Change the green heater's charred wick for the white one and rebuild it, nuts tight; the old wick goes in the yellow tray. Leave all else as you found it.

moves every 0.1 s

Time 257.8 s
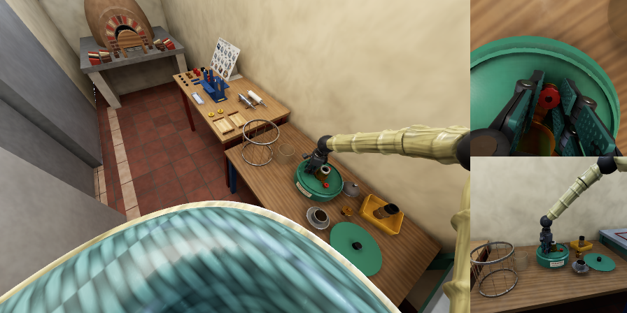C553 R618696378500600500546500589023e632552296

R499500501499557500500
R499500500499557500500e481487512
R499500500499557500500
R499500500499558500500
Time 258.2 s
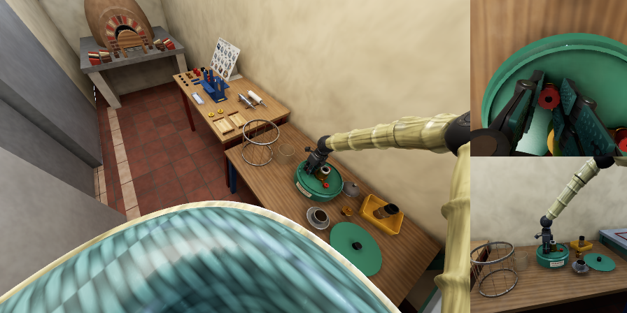C553 R618696378500600500597500522023e623546302

R499500500499559500500e475488514
R499500500499559500500
R499500500499560500500
R499500500499559500500e475494513
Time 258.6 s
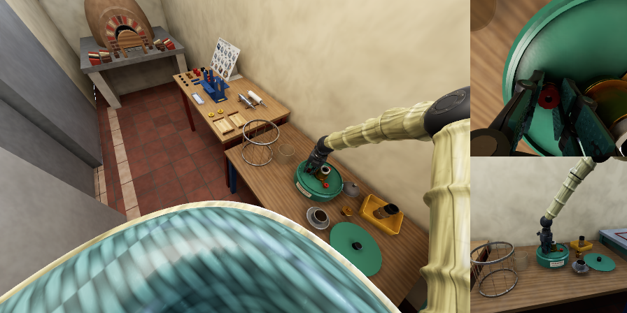C553 R618696378500600501578500437023e612541308

R500500500499559500500
R500501500499558500500
R500501500499559500500
R500501500499553500500
